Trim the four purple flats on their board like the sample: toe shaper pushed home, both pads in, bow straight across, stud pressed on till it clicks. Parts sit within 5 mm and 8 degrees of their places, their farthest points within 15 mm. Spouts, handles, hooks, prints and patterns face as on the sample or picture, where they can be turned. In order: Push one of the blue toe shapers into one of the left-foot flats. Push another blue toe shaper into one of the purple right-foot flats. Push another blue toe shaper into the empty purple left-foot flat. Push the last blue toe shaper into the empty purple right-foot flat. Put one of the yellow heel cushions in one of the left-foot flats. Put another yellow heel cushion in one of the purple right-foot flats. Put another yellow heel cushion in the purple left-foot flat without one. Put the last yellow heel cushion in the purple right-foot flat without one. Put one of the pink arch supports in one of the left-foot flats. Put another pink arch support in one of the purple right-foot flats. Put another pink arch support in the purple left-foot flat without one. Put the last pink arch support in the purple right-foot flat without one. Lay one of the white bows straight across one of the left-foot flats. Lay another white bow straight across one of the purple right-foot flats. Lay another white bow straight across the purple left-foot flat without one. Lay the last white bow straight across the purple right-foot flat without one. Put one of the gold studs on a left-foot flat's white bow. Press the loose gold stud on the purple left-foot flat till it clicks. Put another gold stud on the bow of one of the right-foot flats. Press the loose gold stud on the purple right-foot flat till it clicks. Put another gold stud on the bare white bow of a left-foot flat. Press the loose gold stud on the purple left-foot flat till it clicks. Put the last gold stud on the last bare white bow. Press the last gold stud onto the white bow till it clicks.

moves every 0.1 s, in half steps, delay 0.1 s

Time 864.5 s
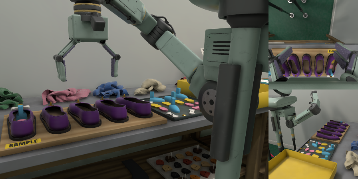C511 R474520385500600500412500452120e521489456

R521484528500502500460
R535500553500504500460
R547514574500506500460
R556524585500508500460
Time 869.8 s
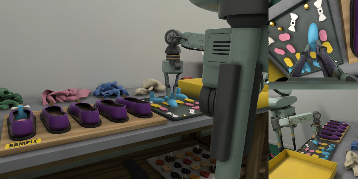C511 R541552494500600500400500494015e619504453

R445470473500540500500
R445472473500540500500e463474516
R445472475500540502500e464488521
R445470475500540502500e462488522
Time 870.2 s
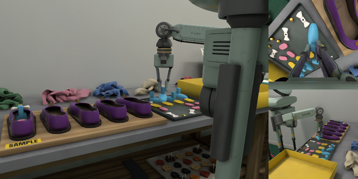C511 R530546489501600500403500522015e612499456

R445472473498540500500e458494526
R445476473500540500500e456492524
R441482473500540500500e454492522
R443486473500538500500e454498524
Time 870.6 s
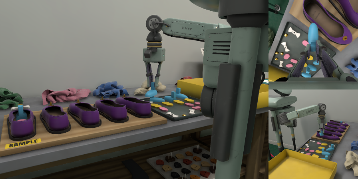C511 R519540483501600500413500549015e603496461

R441490471500540502500e454496520
R441494473500540502500e452498521
R441496471500540500500e448502523
R439498472500540500500e444498521
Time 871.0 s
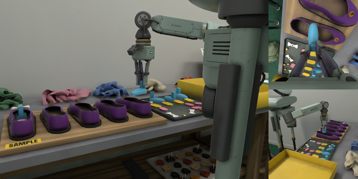C511 R506538478500600500430500572015e592496465

R439500472500540502500e444504521
R439500472500540502500e445502517
R441500471500540502500e447490509
R441498471500540500500e443492509
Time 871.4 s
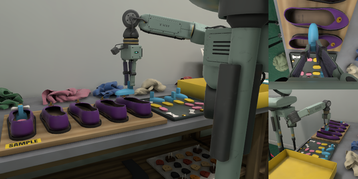C511 R494538472500600500453500588015e581495469

R441498471500540500500e441504512
R439500472500540502500e441504510
R439500472500538502500e439508510
R439498472500540502500e436504506
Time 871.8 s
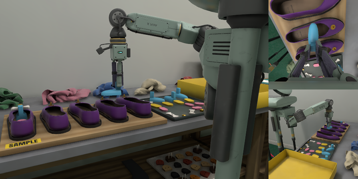C511 R481538466500600500480500598015e568496471

R441500471500540500500e440496500
R439498472500540500500e441486492
R441498471500538502500e440502498
R439500472500540502500e438510498
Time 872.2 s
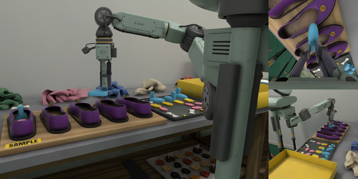C511 R469538460501600500508500600015e555495470

R439500472500540500500e439500492
R439500472500540500500e440490484
R441498471502540502500e439506490
R441500471502540502500e437514490
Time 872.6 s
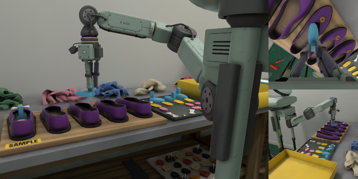C511 R456538454501600500536500593015e542495468

R439500472500540502500
R441500471500540500500
R441498471500538500500
R439498470500540502500
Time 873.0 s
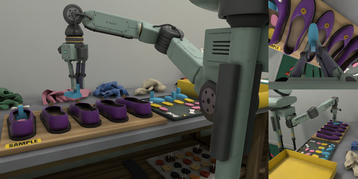C511 R444538448501600500561500579015e529495464

R439498472500540502500
R441500471500540502500
R447508471500536500500
R455520474502530500500
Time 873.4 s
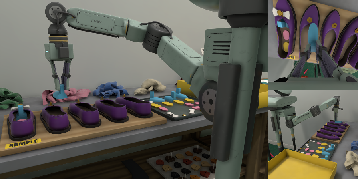C511 R432538442500600500581500559015e518495457

R472530481500520502500
R491532487500510502500
R501520494
R502508498
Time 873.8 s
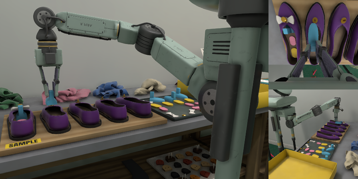C511 R427543438500600500588500548015e515496456

hold
hold
hold
R507502491
R514508483e507512511
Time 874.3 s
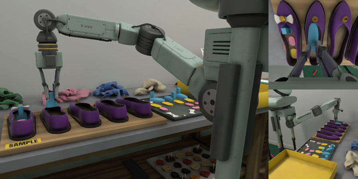C511 R428544438500600500588500548015e515496456

R516518480e508528519
R511528487e504530518
R505538493
R500542502
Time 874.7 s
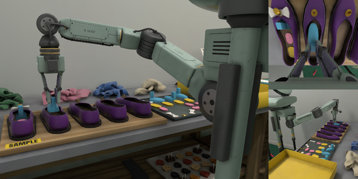C511 R430549435500600500588500548015e516501459

R493538515
R487524527
R483510536
R481502538
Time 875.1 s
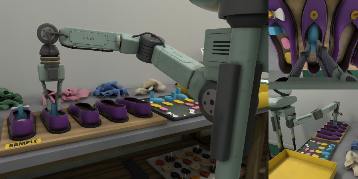C511 R428555440500600500588500548015e515504460

R482500540
R481502538
R483500536
R485500530
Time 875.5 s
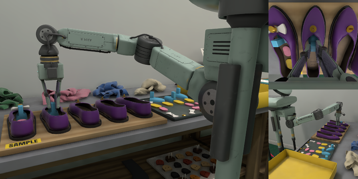C511 R424555448500600500588500548015e513506459

R492500517
hold
hold
hold
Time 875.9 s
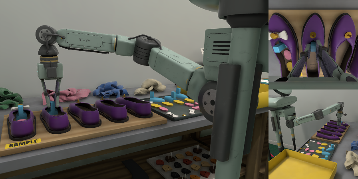C511 R423555450500600500588500548015e512506459

R500498500500500500510
hold
hold
hold
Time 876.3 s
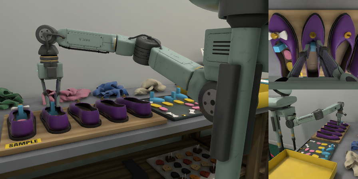C511 R423555450500600500588500548025e512506459

R500498500
R500486500
R502472502500500500505
R515466511
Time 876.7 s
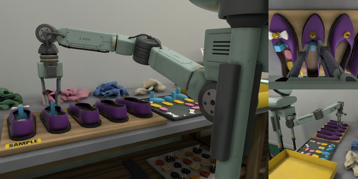C511 R423552450500600500588500548026e512505458

R533472525
R556484545500498500500
R574494559
R585500566500498500500
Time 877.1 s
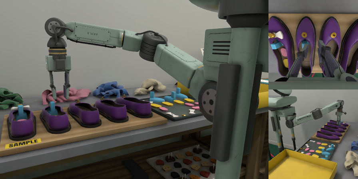C511 R434548458500600500587500549030e523502464

R589500570500496500500
R591500572
R591500572498498498500
R591502570498498498500
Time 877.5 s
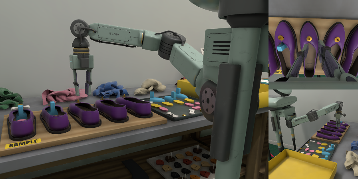C511 R452548472499600500586501551030e542502471

R591500570500496498500
R589500570
R589500572500498498500
R589500570500498498500e575514507
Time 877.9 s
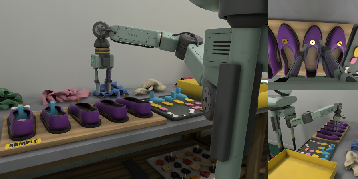C511 R471548487500600500585500552030e559503474

R591500572500498500500
R591500572500498500500
R591500570500496498500
R591500570
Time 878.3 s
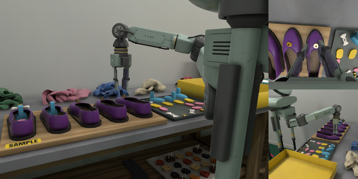C511 R489548501500600500584500554030e574506474

R591500570500498498500
R591500572500498500500
R589500572
R591500572502496500500
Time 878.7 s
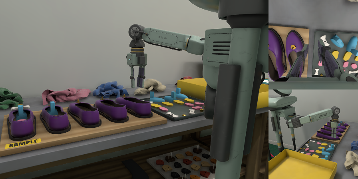C511 R508548516500600500583501555030e585507473

R589500568
R589500568
R589500570500498498500
R589500570
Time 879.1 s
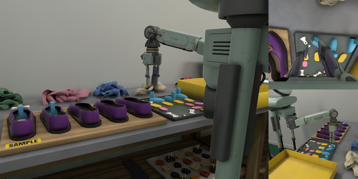C511 R527548530500600500582500557030e591509471

R589500572500496500500
R589500570
R589500570502498500500
R591500570502498498500
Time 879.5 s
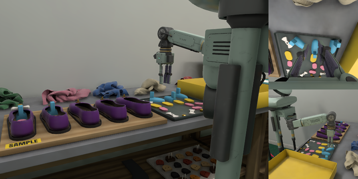C511 R545548545499600499581501559030e592510471

R587502566
R571510552502498500500
R556518535502498500500
R536526515
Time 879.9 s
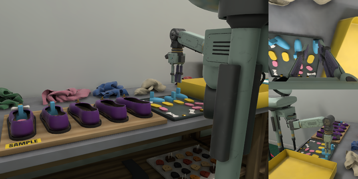C511 R561550555499600500580501560030e589511473

R522528500
R509520493
hold
hold
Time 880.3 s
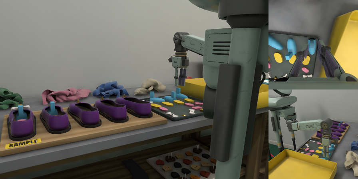C511 R564554555500600500580500560030e593513472

hold
hold
R498502498
R497506494
R497512492500498500500
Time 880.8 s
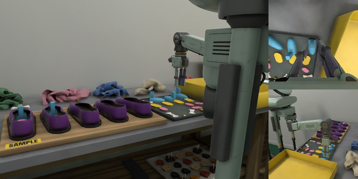C511 R563554555500600500580500560030e593513472

R497516492
R498522496
R498526498
R500524500
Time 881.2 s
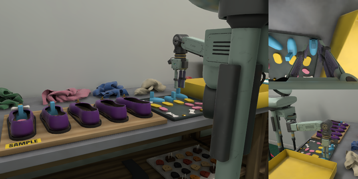C511 R563558554500600500579500561030e596515471

R500518500500500500480
R502510500
hold
R500500500
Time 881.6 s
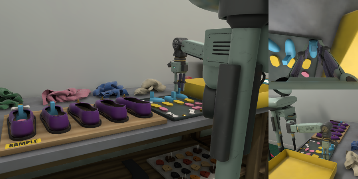C511 R563561554500600500579500561019e597517471

hold
hold
R500484500500500500494
R500464500
